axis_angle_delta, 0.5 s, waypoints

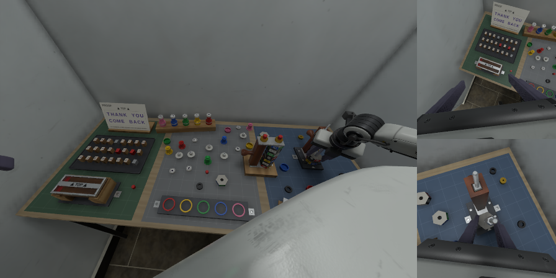R 261 -607 860, 19 -32 -93, -86 -51 0, 43. L 428 320 1138, 37 0 -93, 0 -100 0, 128. Base. Head -25 48. Camera 142 -33 1358, 61 -28 -74, -42 -91 0

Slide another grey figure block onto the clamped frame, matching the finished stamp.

right position: -0.1 0.0 -0.4; rotation: 0.36 0.67 -0.65 0.7; gripper: 5.5
left position: 0.0 0.0 0.1
base: 0.0 0.0 0.0
head: 0.1 0.0
